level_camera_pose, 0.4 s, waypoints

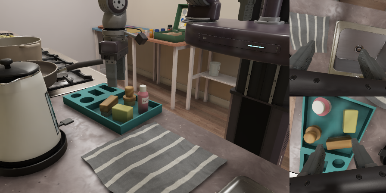R -87 240 671, -1 100 0, -27 0 -96, 58. L 205 28 372, 0 100 0, 63 0 -78, 94. Base. Camera 1276, 0 41 91, 100 0 0
R478560418499600500473500404058 L551507343500600500563500422094 B500500500

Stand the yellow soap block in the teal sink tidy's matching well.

R483571406500600499455499411058
